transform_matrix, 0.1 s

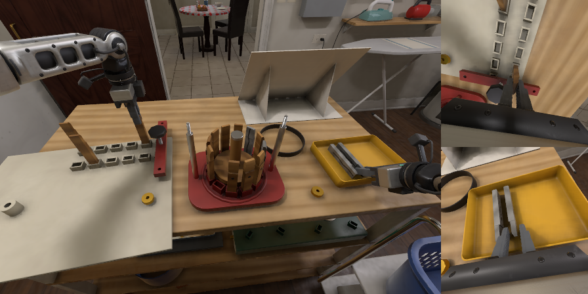R 510 -389 25, 68 18 -71, 25 -97 -1, 22. L 566 309 126, 0 0 -100, 96 29 -1, 9. Base. Head 5 44. Camera 122 8 462, 71 7 -70, 10 -100 0
right matrix: 0.690 0.251 0.679 0.510 0.173 -0.968 0.182 -0.389 0.703 -0.008 -0.711 0.025; gripper: 0.022
left matrix: -0.289 0.957 -0.005 0.566 0.957 0.289 -0.004 0.309 -0.003 -0.006 -1.000 0.126; gripper: 0.009
base: 0.000 0.000 0.000
head: 0.096 0.771

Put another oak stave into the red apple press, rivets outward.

left gripper: 0.000
head: 0.098 0.770
